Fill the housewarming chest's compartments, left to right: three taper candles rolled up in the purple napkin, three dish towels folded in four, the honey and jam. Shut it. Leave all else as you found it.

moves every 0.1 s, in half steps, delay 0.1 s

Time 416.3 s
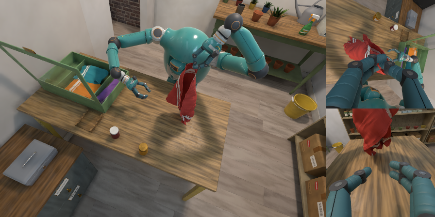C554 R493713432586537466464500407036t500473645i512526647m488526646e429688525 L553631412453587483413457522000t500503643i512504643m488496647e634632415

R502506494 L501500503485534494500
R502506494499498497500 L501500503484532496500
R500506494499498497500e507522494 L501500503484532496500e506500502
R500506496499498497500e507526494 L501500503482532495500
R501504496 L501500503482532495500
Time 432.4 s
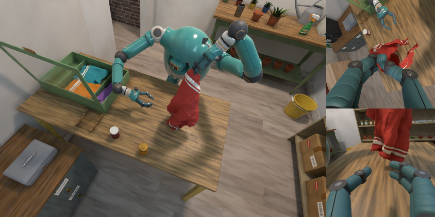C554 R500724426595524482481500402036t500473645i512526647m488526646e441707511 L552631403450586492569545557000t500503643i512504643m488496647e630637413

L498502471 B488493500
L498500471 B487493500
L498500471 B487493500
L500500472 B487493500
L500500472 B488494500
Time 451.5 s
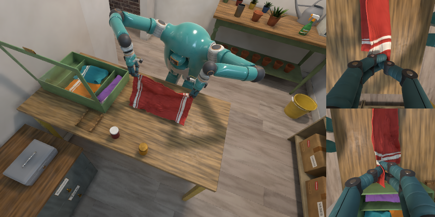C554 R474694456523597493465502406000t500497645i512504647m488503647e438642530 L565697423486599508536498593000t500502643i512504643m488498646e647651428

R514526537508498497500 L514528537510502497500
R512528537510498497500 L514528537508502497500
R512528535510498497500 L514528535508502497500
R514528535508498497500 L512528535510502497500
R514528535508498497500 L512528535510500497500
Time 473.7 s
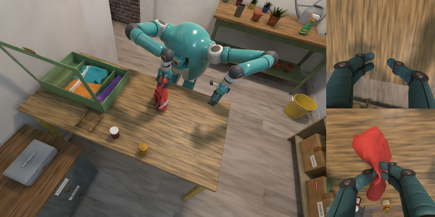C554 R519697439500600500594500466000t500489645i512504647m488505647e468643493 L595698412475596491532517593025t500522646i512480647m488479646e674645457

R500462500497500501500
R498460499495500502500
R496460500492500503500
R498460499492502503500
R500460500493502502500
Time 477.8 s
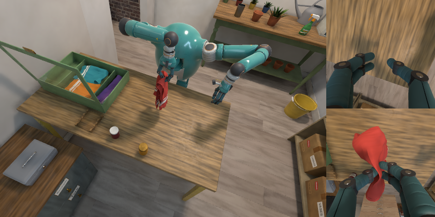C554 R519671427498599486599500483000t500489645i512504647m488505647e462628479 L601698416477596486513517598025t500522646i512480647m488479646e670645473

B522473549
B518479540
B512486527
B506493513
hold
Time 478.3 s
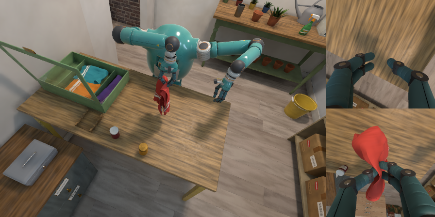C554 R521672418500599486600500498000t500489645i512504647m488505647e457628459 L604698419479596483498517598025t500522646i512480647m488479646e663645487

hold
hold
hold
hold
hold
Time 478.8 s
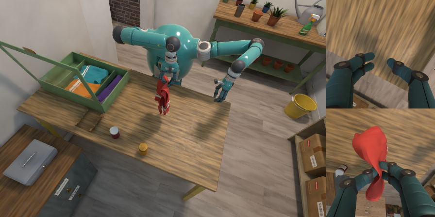C554 R522671418500599486600500498000t500489645i512504647m488505647e457628459 L604698419479596483498517598025t500522646i512480647m488479646e663645488

hold
hold
hold
hold
hold
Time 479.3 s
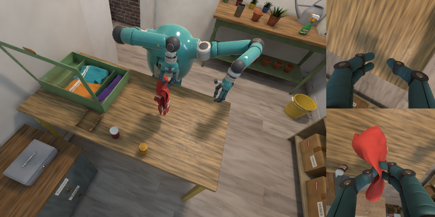C554 R522671418500599486600500498000t500489645i512504647m488505647e457628459 L604698419479596483498517598025t500522646i512480647m488479646e663645488

R473500509499504502500
R446498518497508501500
R434498522496510500500
R434498522497508501500
R436498521499508502500e444496528
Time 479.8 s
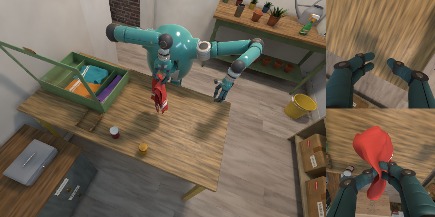C554 R511671422498599484600500493000t500489645i512504647m488505647e448628462 L604698419479596483498517598025t500522646i512480647m488479646e663645488

R436498521497510501500e445494532
R436498521497510501500e447498533
R436500521497510501500e446502535
R436500521497510501500
R436496522497508501500
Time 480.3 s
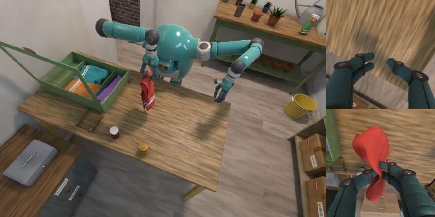C554 R494671427496598482599501484000t500489645i512504647m488505647e433628470 L604698419479596483498517598025t500522646i512480647m488479646e663645488

R436498522499508502500
R436498521499508504500
R436498521497510503500
R436498521497510501500
R436500521499508502500e461506547
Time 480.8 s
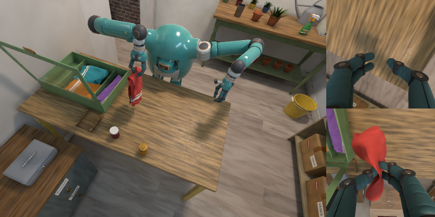C554 R477671433493598479597502476000t500489645i512504647m488505647e420630481 L604698419479596483498517598025t500522646i512480647m488479646e663645488

R436500521500506504500
R437498519502504507500
R435498518502504507500
R435500518502502507500
R436500521503502510500
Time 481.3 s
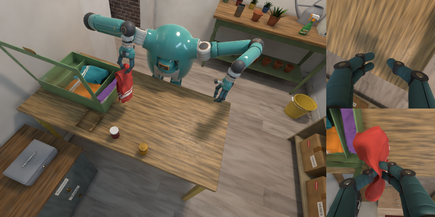C554 R459671439488597480596506471000t500489645i512504647m488505647e410632493 L604698419479596483498517598025t500522646i512480647m488479646e663645488

R436498521503502510500
R437498519503502508500
R437498519502502507500
R437500519502504507500e482508542
R436500521503504508500e484508541
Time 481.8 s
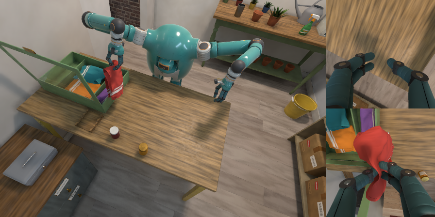C554 R442670445481597483594513470000t500489645i512504647m488504646e404636503 L604698419479596483498517598025t500522646i512480647m488479646e663645488

R437498519503502510500e485510539
R435500518503502510500
R435498520502502507500
R436500521502502507500
R437498519501502509500
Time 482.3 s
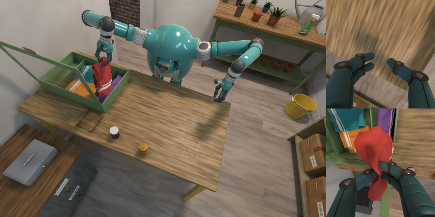C554 R425670450474596486593520468000t500489645i512504647m488504646e400639514 L604698419479596483498517598025t500522646i512480647m488479646e663645488

R437498519503502510500
R437500519503504508500
R435500518502504507500
R435500518502502507500
R435500518503502508500
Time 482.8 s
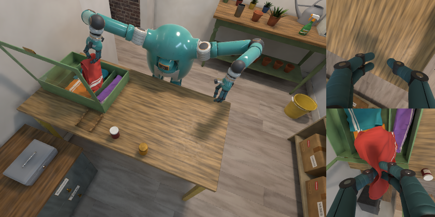C554 R407670456467594488590527466000t500489645i512504647m488504646e397643523 L604698419479596483498517598025t500522646i512480647m488479646e663645488

R437502519506502507500
R435504518507502505500
R436502516507502505500
R436502516507502505500
R436502516507502505500
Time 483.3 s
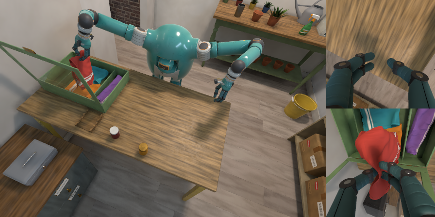C554 R390671461463593494588533466000t500489645i512504647m488505647e397646530 L604698419479596483498517598025t500522646i512480647m488479646e663645488

R433504517507502505500
R433504517507502505500
R436504516506502507500
R436504516506502507500
R436502516507502505500
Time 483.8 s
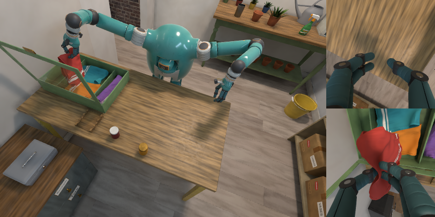C554 R372672466459591501586539467000t500489645i512504647m488504646e396647533 L604698419479596483498517598025t500522646i512480647m488479646e663645488

R436502516507502505500
R436502516507502505500
R440504516507502505500
R462502509
hold
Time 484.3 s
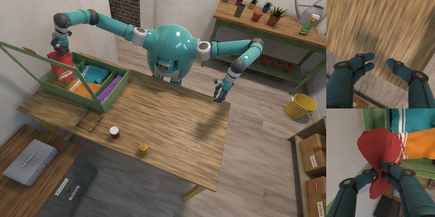C554 R356673470457590508584543468000t500489645i512504647m488504646e396647533 L604698419479596483498517598025t500522646i512480647m488479646e663645488

hold
hold
hold
hold
hold
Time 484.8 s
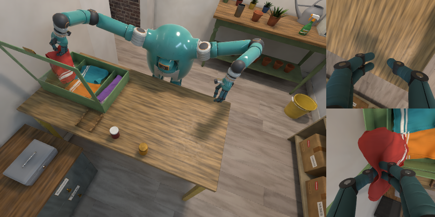C554 R355673471456590507584544468000t500489645i512504647m488504646e396647533 L604698419479596483498517598025t500522646i512480647m488479646e663645488

hold
hold
hold
hold
hold
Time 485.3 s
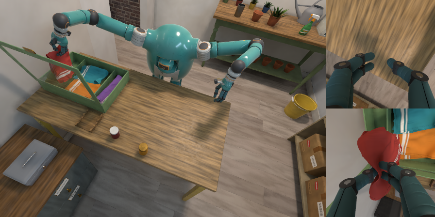C554 R355673471456590507584544468000t500489645i512504647m488504646e396647533 L604698419479596483498517598025t500522646i512480647m488479646e663645488

hold
hold
R500502500
hold
hold
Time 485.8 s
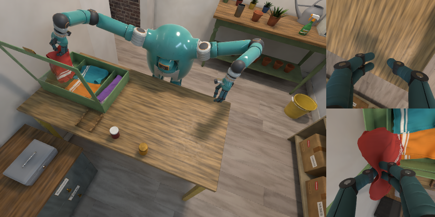C554 R355673471456590507584544468000t500489645i512504647m488504646e396647533 L604698419479596483498517598025t500522646i512480647m488479646e663645488

hold
hold
hold
hold
hold
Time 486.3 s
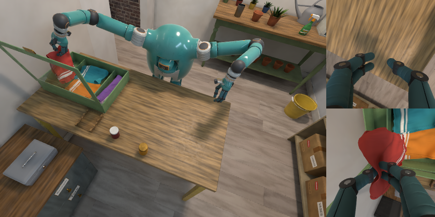C554 R355673471456590507584544468000t500489645i512504647m488504646e396648533 L604698419479596483498517598025t500522646i512480647m488479646e663645488

hold
hold
hold
hold
hold
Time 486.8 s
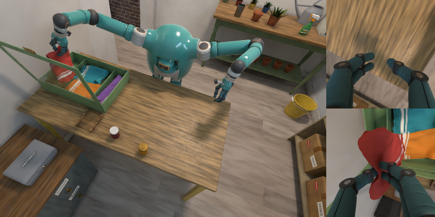C554 R355673471456590507584544468000t500489645i512504647m488504646e396648533 L604698419479596483498517598025t500522646i512480647m488479646e663645488

hold
hold
hold
hold
hold
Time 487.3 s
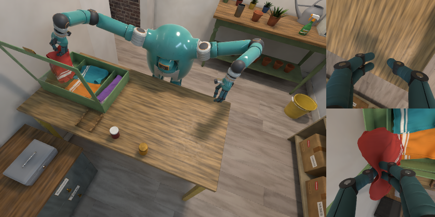C554 R355673471456590507584544468000t500489645i512504647m488504646e396648533 L604698419479596483498517598025t500522646i512480647m488479646e663645488

hold
hold
hold
hold
hold
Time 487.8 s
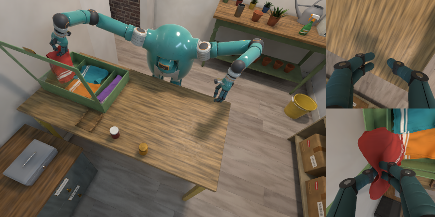C554 R355673471456590507584544468000t500489645i512504647m488504646e396648533 L604698419479596483498517598025t500522646i512480647m488479646e663645488

hold
hold
hold
hold
hold
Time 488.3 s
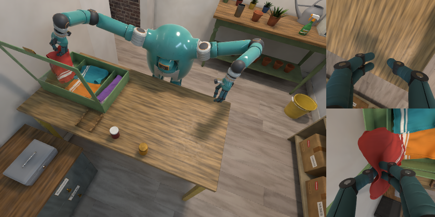C554 R355673471456590507584544468000t500489645i512504647m488504646e396648533 L604698419479596483498517598025t500522646i512480647m488479646e663645488

hold
hold
hold
hold
hold
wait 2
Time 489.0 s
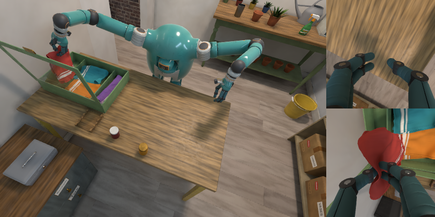C554 R355673471456590507584544468000t500489645i512504647m488504646e396648533 L604698419479596483498517598025t500522646i512480647m488479646e663645488

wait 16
R496504505502502501500
R490508509504502501500
R488512510504502500500
R488512510504502500500
R489512511
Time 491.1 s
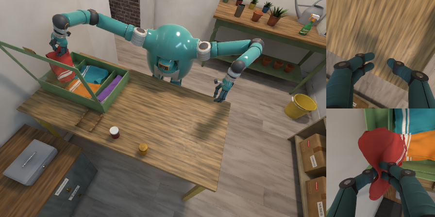C554 R354674472456589510584545468000t500489645i512504647m488504646e396648533 L604698419479596483498517598025t500522646i512480647m488479646e663645488

R489512513504502500500
R487512512504502500500
R488510510504502500500
R488510510
R488512508504502501500
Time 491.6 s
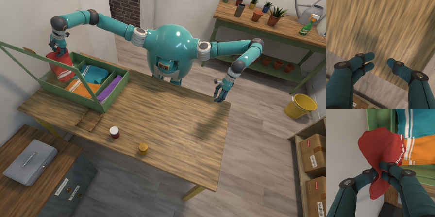C554 R350677475457589514583545468000t500489645i512504647m488504646e396648534 L604698419479596483498517598025t500522646i512480647m488479646e663645488

R488514508
R488514508502502501500
R488514508
R489514506
R489514506
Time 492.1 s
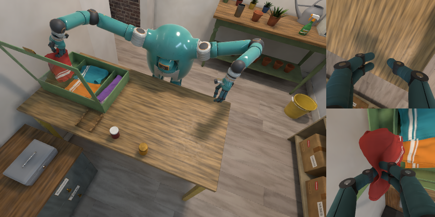C554 R347681478457589516583546468000t500489645i512504647m488505647e396648535 L604698419479596483498517598025t500522646i512480647m488479646e663645488

R488514504
R488514504501500503500
R490516505
R492516503
R492516503
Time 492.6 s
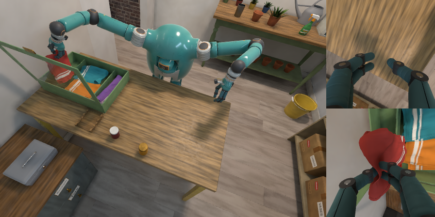C554 R344685479456588517582547468000t500489645i512504647m488505646e396649536 L604698419479596483498517598025t500522646i512480647m488479646e663645488

R495516502
R497520503
R497520501
R500518500
R500512500
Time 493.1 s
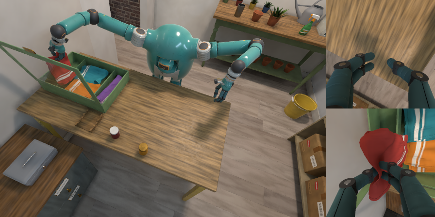C554 R343690480456588517582547468000t500489645i512504647m488505646e396649537 L604698419479596483498517598025t500522646i512480647m488479646e663645488

hold
hold
hold
hold
hold
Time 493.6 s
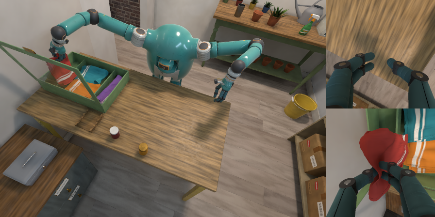C554 R343691480456588517582547468000t500489645i512504647m488505646e396649538 L604698419479596483498517598025t500522646i512480647m488479646e663645488

R500498500
hold
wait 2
R510506495
R521512491501500503500
R525514490
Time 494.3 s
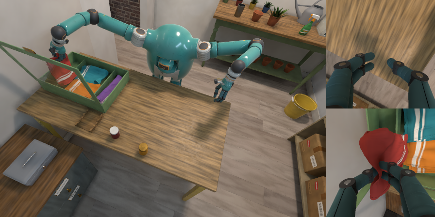C554 R344692479456588517582547468000t500489645i512504647m488505646e396649538 L604698419479596483498517598025t500522646i512480647m488479646e663645488

R525514490501500503500
R524514492
R524514492501500503500
R525514490
R525514490
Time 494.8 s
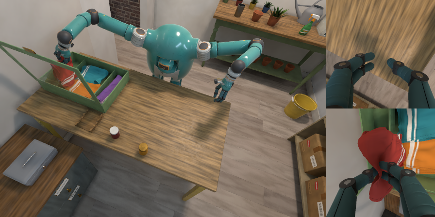C554 R350695477453587518581550469000t500489645i512504647m488505646e396649538 L604698419479596483498517598025t500522646i512480647m488479646e663645488

R525514490502500501500
R524514492501500503500
R525514490
R524514492501500503500
R525514490
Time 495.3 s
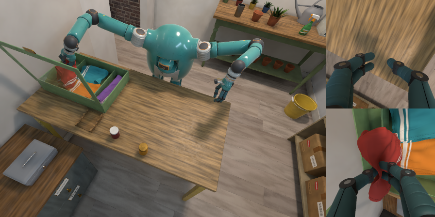C554 R357699474452586518580552469000t500489645i512504647m488505646e396649536 L604698419479596483498517598025t500522646i512480647m488479646e663645488

R525516490
R525516490
R523516491501500503500
R523516491
R523516491
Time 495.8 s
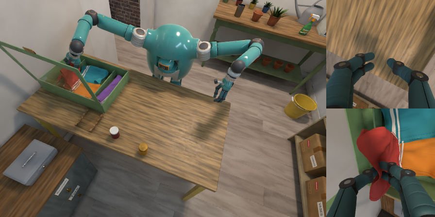C554 R363703472450585519579553470000t500489645i512504647m488505646e396649534 L604698419479596483498517598025t500522646i512480647m488479646e663645488

R523516491
R523518491501500503500
R523518491
R523518491
R523518491501500503500
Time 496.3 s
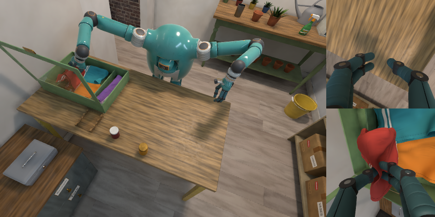C554 R369708469449584519578555470000t500489645i512504647m488505646e395650531 L604698419479596483498517598025t500522646i512480647m488479646e663645488

R523520491
R522518493
R522518493
R520520493
R520520493501500503500
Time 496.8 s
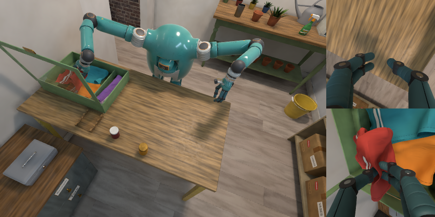C554 R375713467448583520577556470000t500489645i512504647m488505646e395651527 L604698419479596483498517598025t500522646i512480647m488479646e663645488

R520520493
R520522493
R518522492
R520522493
R520522493
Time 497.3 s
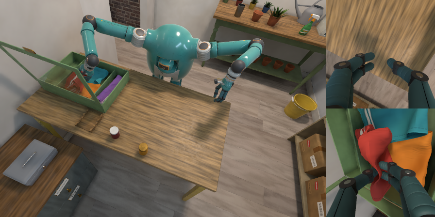C554 R380718465447582520577557471000t500489645i512504647m488505646e395652523 L604698419479596483498517598025t500522646i512480647m488479646e663645488

R520522493e502502477
R520522493e502500479
R518518492499500502500e502504479
R519520495e502506479
R522522493
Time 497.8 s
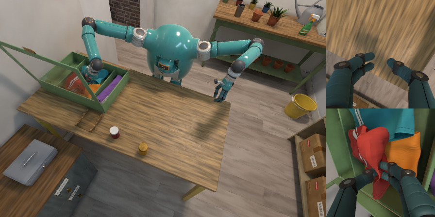C554 R385724463446582520576557470000t500489645i512504647m488505646e395653518 L604698419479596483498517598025t500522646i512480647m488479646e663645488

R520520493
R520520493
hold
R505504498
R500500500
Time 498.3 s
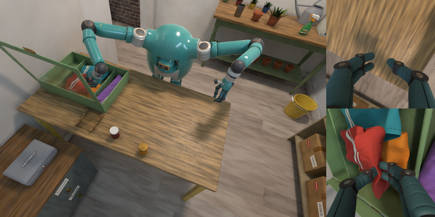C554 R390729461446582520576558471000t500489645i512504647m488505646e395655513 L604698419479596483498517598025t500522646i512480647m488479646e663645488

hold
hold
R500506500
R502512501
R503516499
R503514499
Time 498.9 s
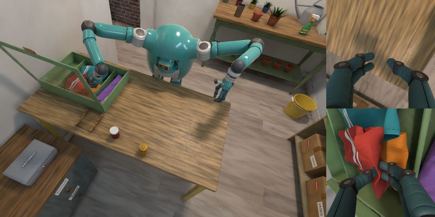C554 R390731461446582520576558470000t500489645i512504647m488505646e395655512 L604698419479596483498517598025t500522646i512480647m488479646e663645488

R500508500
R500504500
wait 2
Ri500483491m500484492
R500498500t500513493i500491494m500492495
R503498499t500498498i500508498m500507499
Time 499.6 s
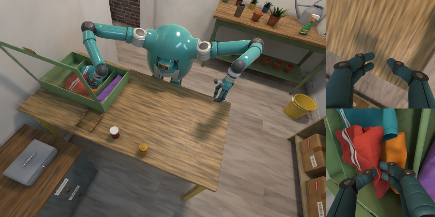C554 R391732461446582520576558470000t500489645i512504647m488505646e395656512 L604698419479596483498517598025t500522646i512480647m488479646e663645488

Rt500488500i500519500m500518500
Rt500485501i500520500m500519500
Ri500515501
Ri500506500m500506500
Rt500499500
